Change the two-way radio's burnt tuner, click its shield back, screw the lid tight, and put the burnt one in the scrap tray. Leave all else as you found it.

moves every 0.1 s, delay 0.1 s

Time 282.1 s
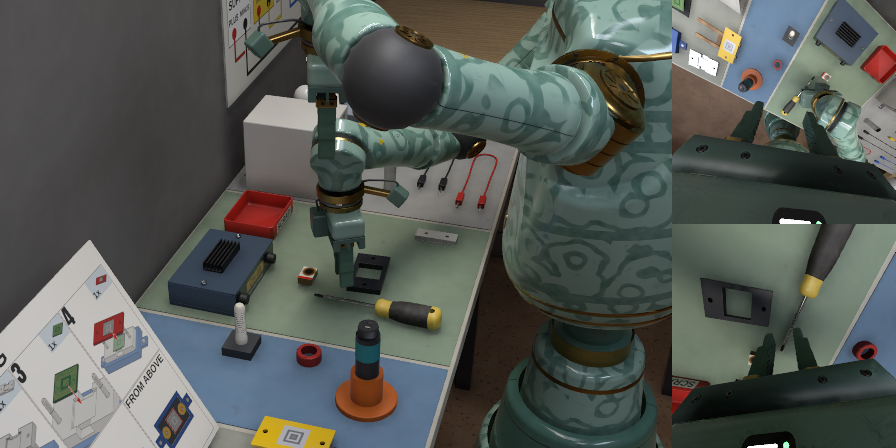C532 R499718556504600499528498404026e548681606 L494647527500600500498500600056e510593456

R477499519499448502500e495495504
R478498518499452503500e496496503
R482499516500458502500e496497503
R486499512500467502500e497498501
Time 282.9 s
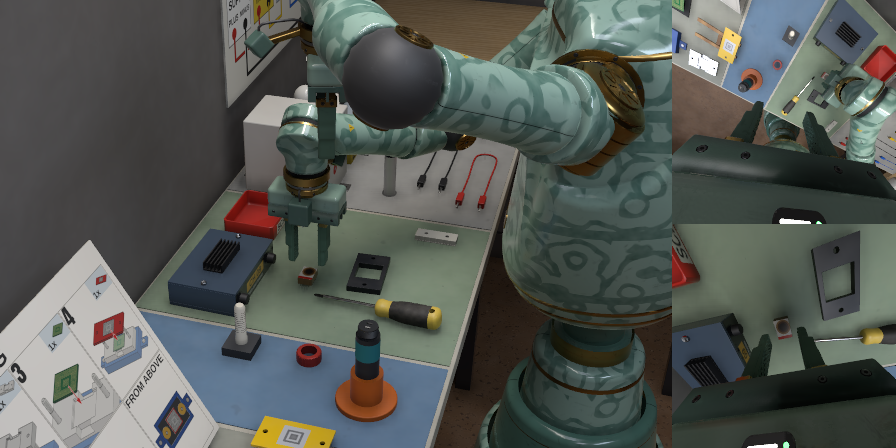C532 R487718567500600500596500471037e544678608 L494647527500600500498500600056e510593456

hold
hold
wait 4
R500503500
R500508501
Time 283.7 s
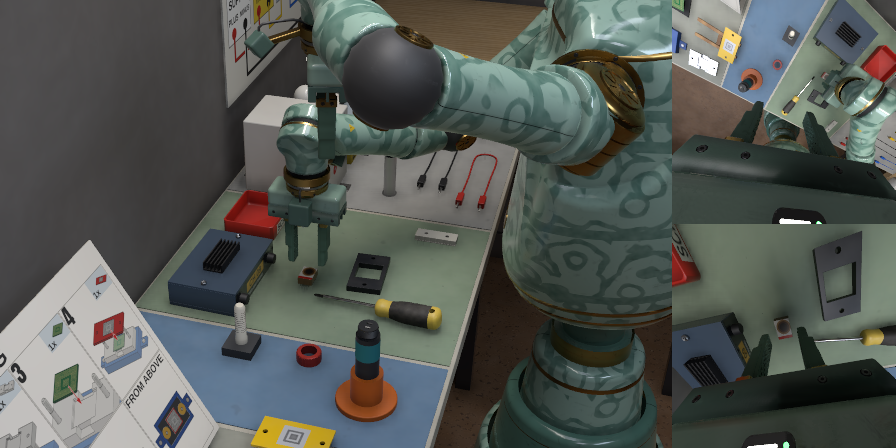C532 R486718567500600500596500472037e545678608 L494647527500600500498500600056e510593456

R501515501
R501518500
R500516500
R500511500
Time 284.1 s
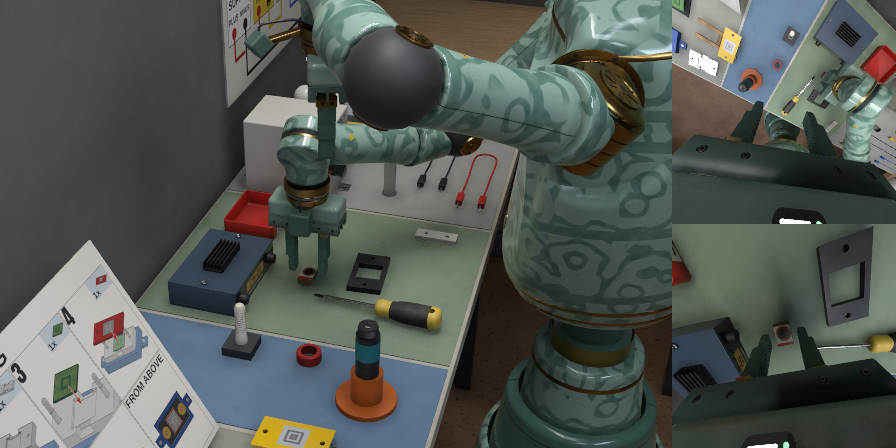C532 R486723567500600500596500472037e547680606 L494647527500600500498500600056e510593456

R501506501
hold
hold
hold
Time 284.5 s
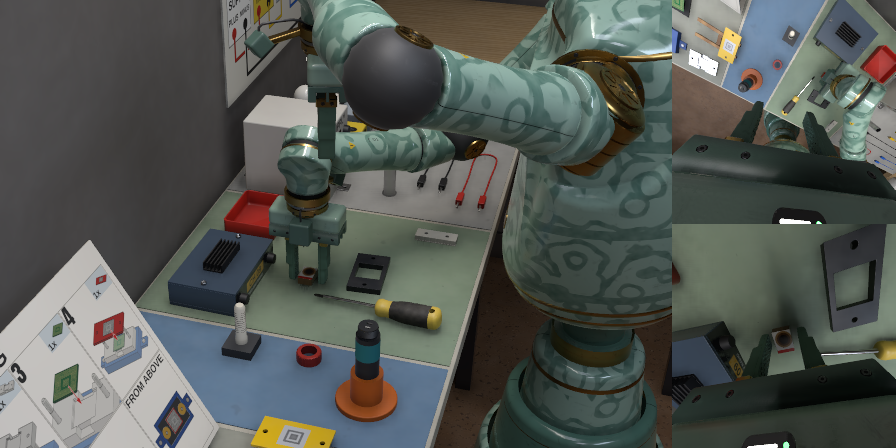C532 R486727567500600500596500472037e548681605 L494647527500600500498500600056e510593456

R500500500500500500463
hold
hold
hold
R500497500
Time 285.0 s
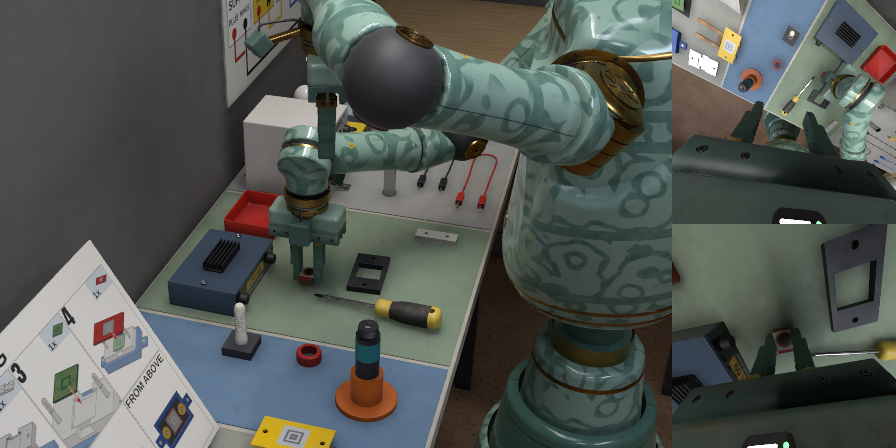C532 R486727567500600500596500472022e548681605 L494647527500600500498500600056e510593456

R500494500
R500489500
R501485500
R501484500
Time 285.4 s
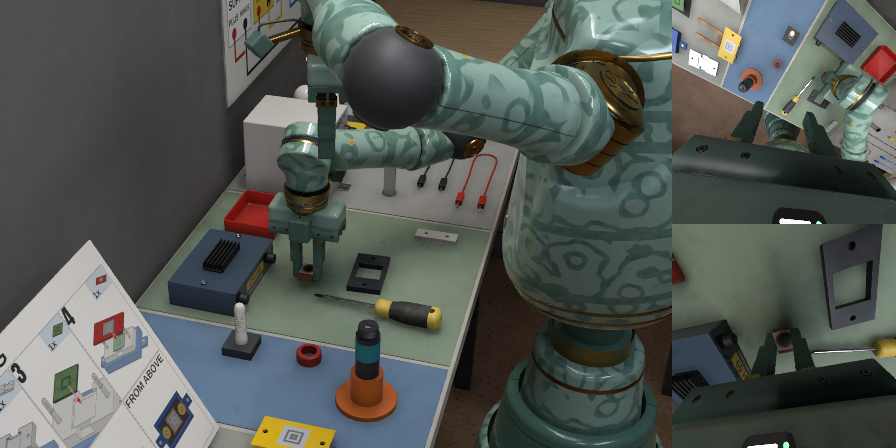C532 R486724567500600500596500472022e547680606 L494647527500600500498500600056e510593456

R500487500
R500492500
hold
R501499500
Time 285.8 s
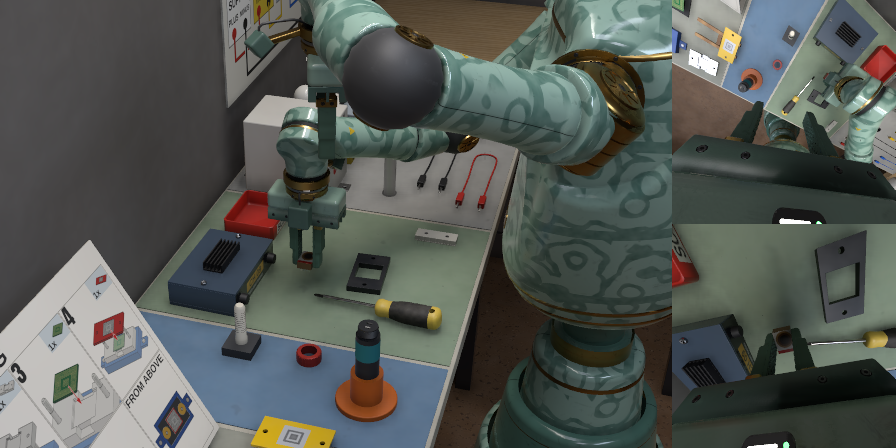C532 R486719567500600500596500472022e545679607 L494647527500600500498500600056e510593456

hold
hold
R498496503500501500500
R496493508500502500500
R492488517500503500500
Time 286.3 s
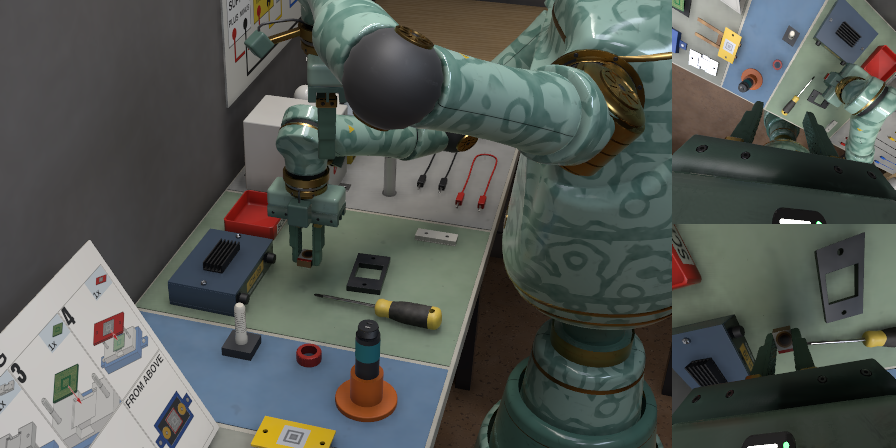C532 R486718568500600500596500471022e545678608 L494647527500600500498500600056e510593456

R488484525500505500500e493494511
R484483533500506500500
R481486538500507500500
R479491543501507500500e493491514
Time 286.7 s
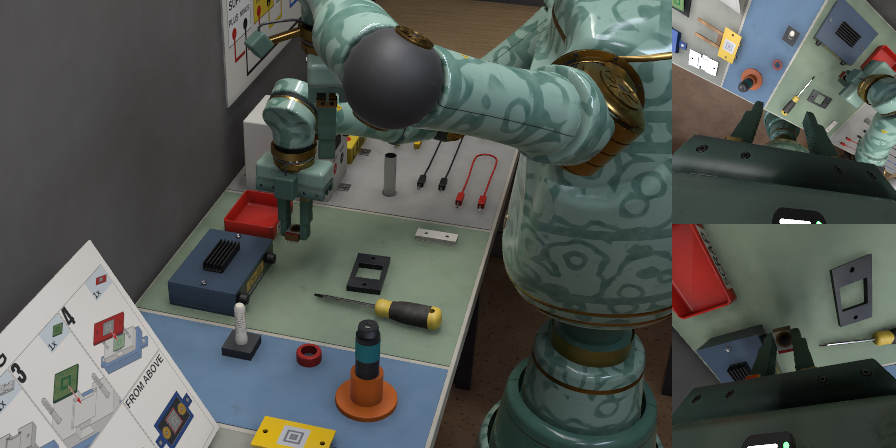C532 R480712579500600500594500465022e542676613 L494647527500600500498500600056e510593456

R479495545501507500500e494492510
R479498545500507500500e495493507
R479499544500507500500e493491505
R481500539501506500500
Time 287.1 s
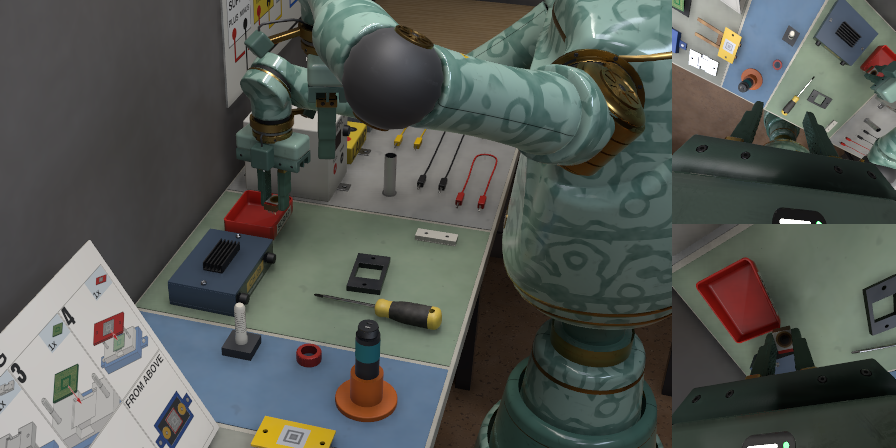C532 R471710598501600499589499455022e539672618 L494647527500600500498500600056e510593456

R484500533501505501500
R489500523501504501500
R493499514
R497499506
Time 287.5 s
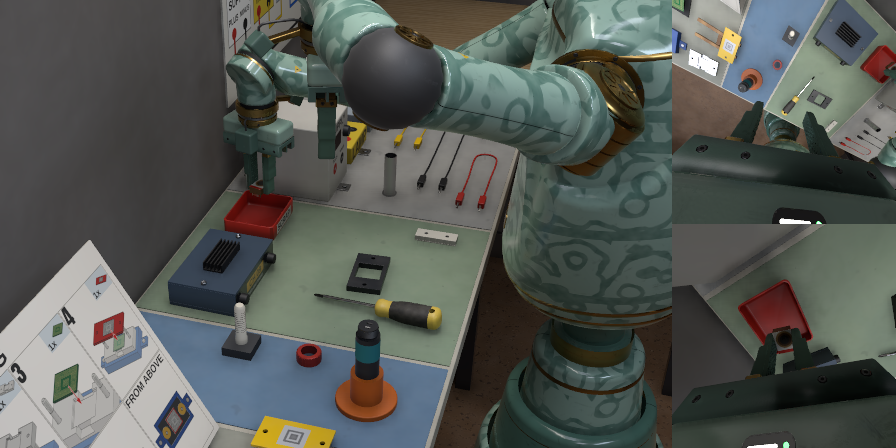C532 R465711610501600500586499449022e536668620 L494647527500600500498500600056e510593456

hold
hold
R501500500500501500500
hold
hold
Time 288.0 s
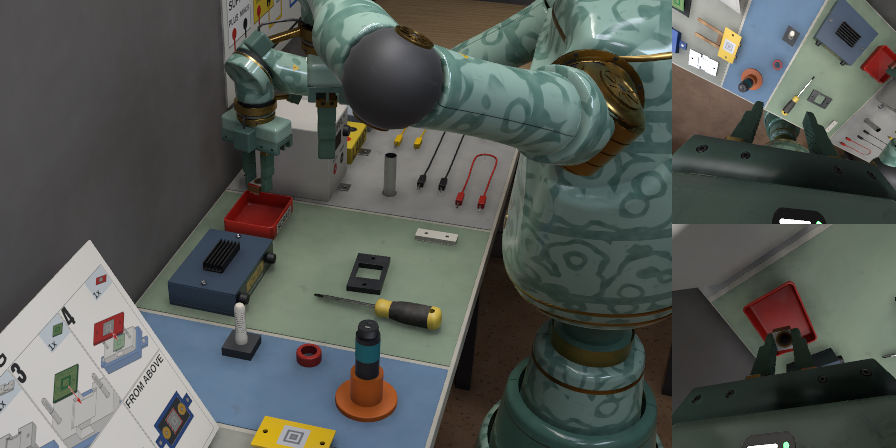C532 R465710611500600500586500448022e536667620 L494647527500600500498500600056e510593456

hold
R500503500
R500508501
R500515502
R500520502
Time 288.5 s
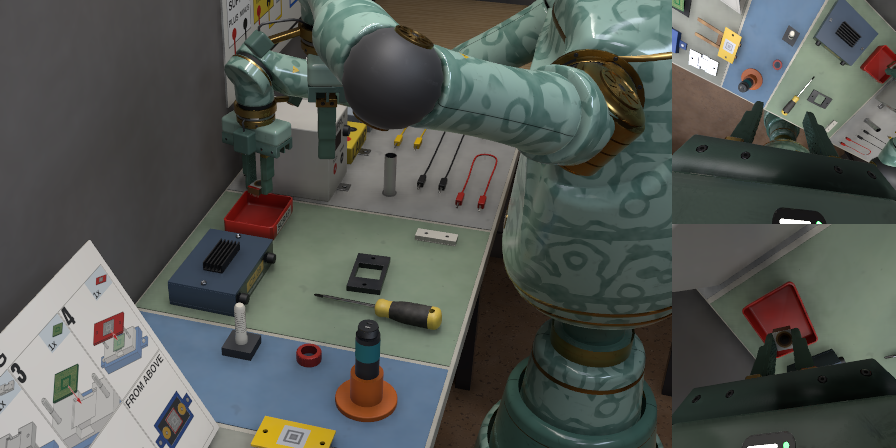C532 R465712611500600500586500448022e536667619 L494647527500600500498500600056e510593456

R500524501
R500524501
R501519500500499501500
R501513500
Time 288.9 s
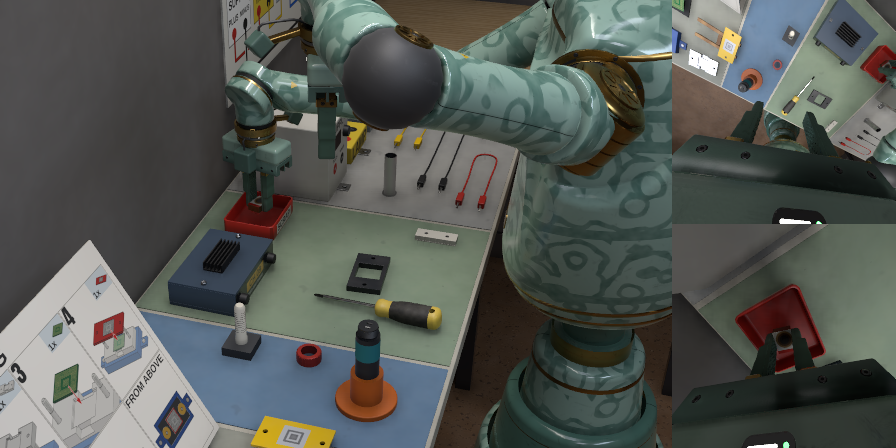C532 R464722612501600500586499448022e536668617 L494647527500600500498500600056e510593456

R500507500
R500504500
R500501500
hold
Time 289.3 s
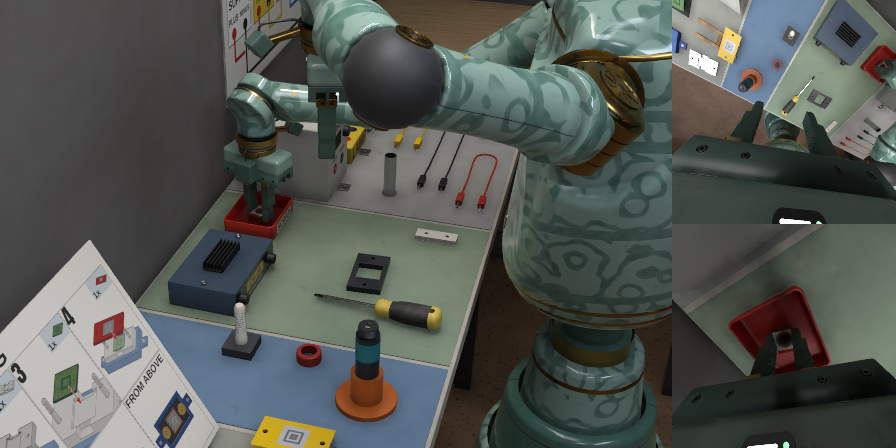C532 R464726612500600500586500449022e537669616 L494647527500600500498500600056e510593456

hold
R501500500500500500513
hold
hold
R500499500
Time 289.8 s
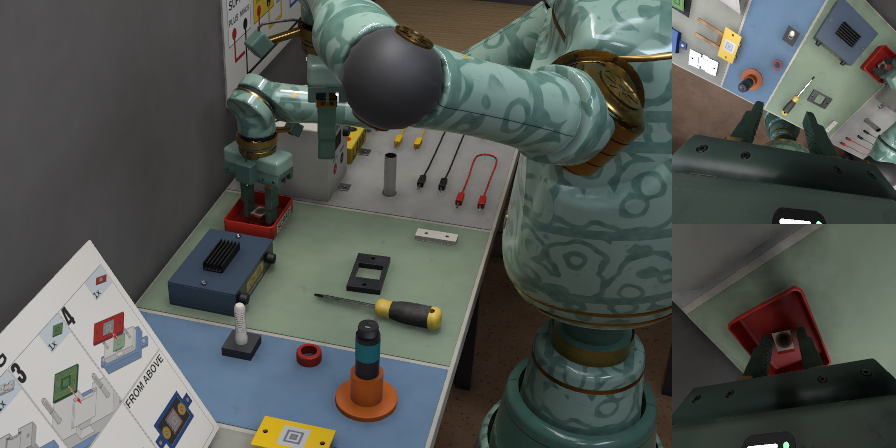C532 R464726612500600500586500449035e537669616 L494647527500600500498500600056e510593456

R500498500
R500495500
R501489500
R502482500
R503474500
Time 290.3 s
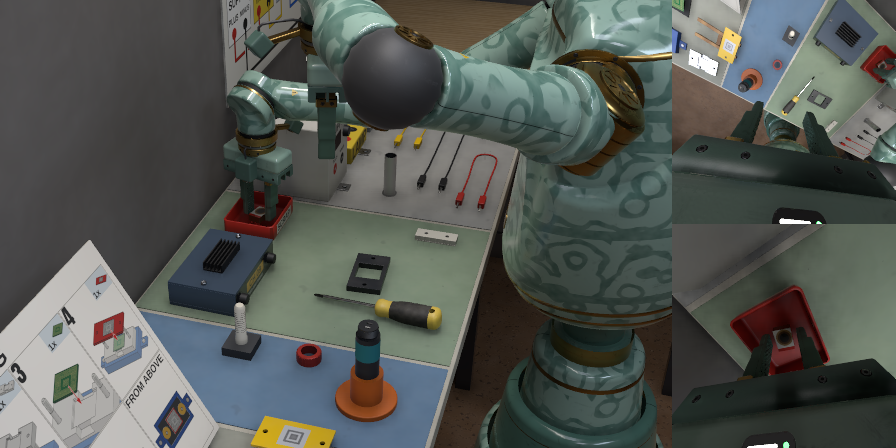C532 R464724612500600500586500449035e537669616 L494647527500600500498500600056e510593456

R504465499
R506458498
R508454498
R512456497
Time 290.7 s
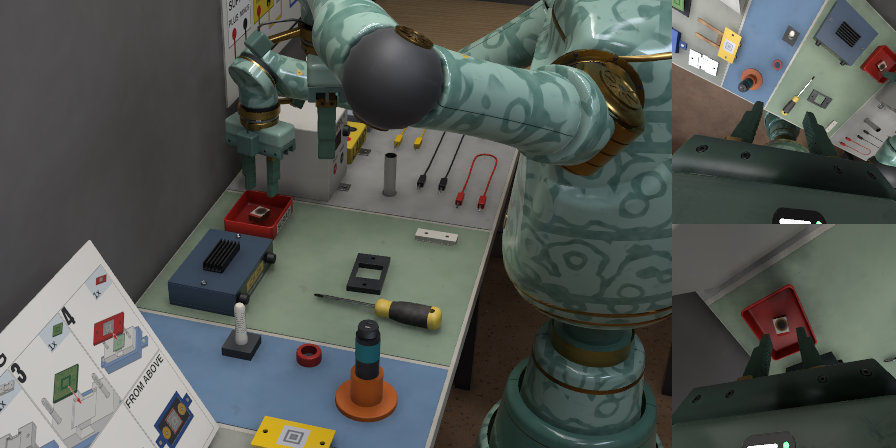C532 R466710612499600500586501449035e537669620 L494647527500600500498500600056e510593456

R518463495
R524474493
R527484492
R525493493
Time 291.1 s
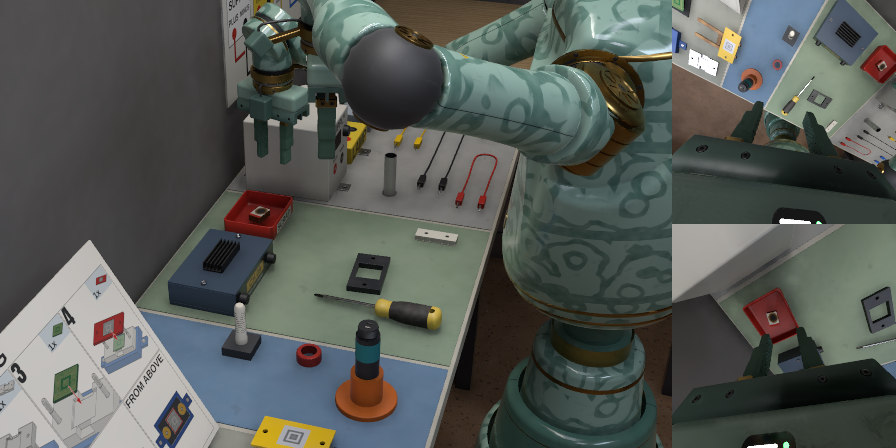C532 R473695610499600500586501449035e537667631 L494647527500600500498500600056e510593456

R519498495
R512500497
hold
hold
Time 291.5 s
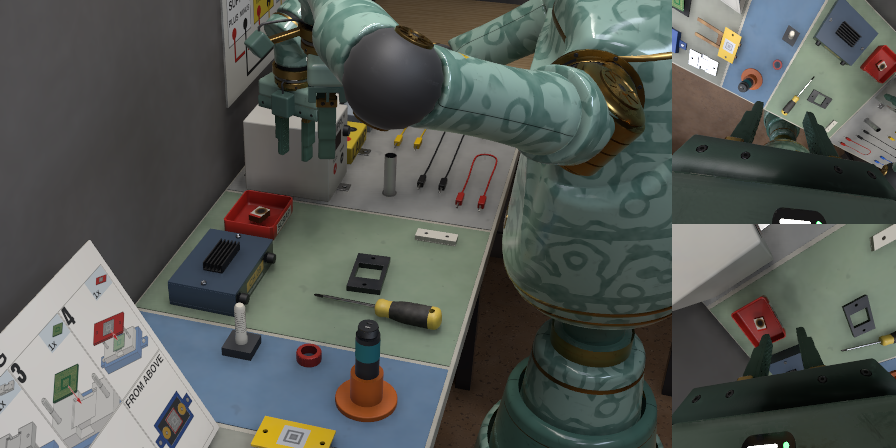C532 R481693607499600500586501449035e540668638 L494647527500600500498500600056e510593456

hold
hold
hold
hold
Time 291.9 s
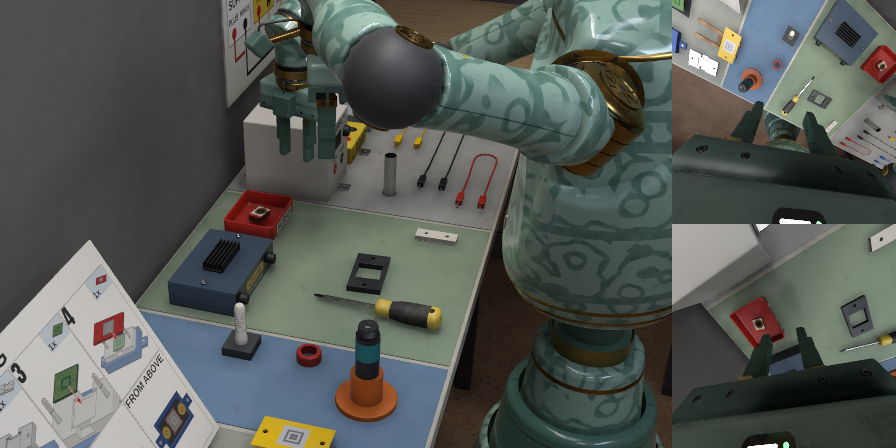C532 R481693607500600500586500449035e540668638 L494647527500600500498500600056e510593456

hold
hold
hold
hold
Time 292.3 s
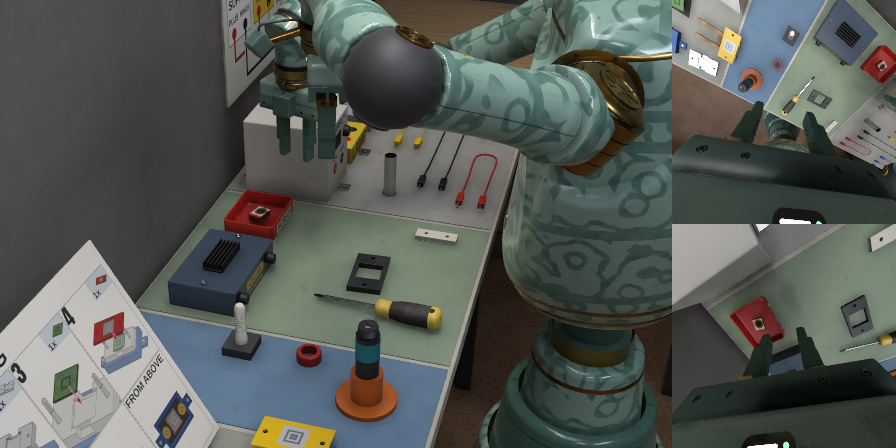C532 R481693607500600500586500449035e540668638 L494647527500600500498500600056e510593456

hold
hold
hold
hold
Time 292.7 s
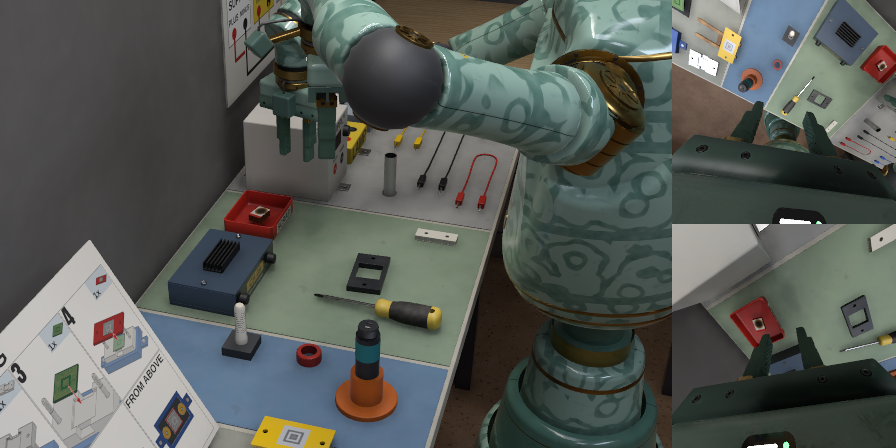C532 R481693607500600500586500449035e540668638 L494647527500600500498500600056e510593456

done
